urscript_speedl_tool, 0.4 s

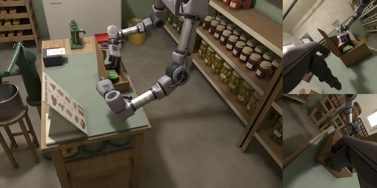R -121 872 1255, -19 95 -26, 40 -17 -90, 5, tips 15 32 124, 21 52 124, 5 52 124, -12 41 57, -27 38 53. L -135 807 932, -21 83 51, 35 55 -76, 96, tips 15 12 123, 26 -105 124, 5 -106 126, -11 -40 66, -27 -38 59. Base. Camera 1726, 4 66 75, 100 -6 0

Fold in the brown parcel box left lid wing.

speedl(in_tool([0.009, -0.006, 0.034, 0.00, 0.00, 0.00]), a=5) # right
rq_move(255) # right
set_thumb([0.000, 0.007, -0.001]) # right
set_index([0.000, -0.005, -0.001]) # right
set_middle([0.000, -0.003, -0.003]) # right
set_ring([0.000, 0.006, -0.003]) # right
set_little([0.000, 0.002, -0.004]) # right
speedl(in_tool([0.000, 0.000, 0.000, 0.00, 0.00, 0.00]), a=5) # left
rq_move(0) # left
set_thumb([0.000, 0.000, 0.000]) # left
set_index([0.000, 0.000, 0.000]) # left
set_middle([0.000, 0.000, 0.000]) # left
set_ring([0.000, 0.000, 0.000]) # left
set_little([0.000, 0.000, 0.000]) # left
set_base([0.000, 0.000, 0.000])
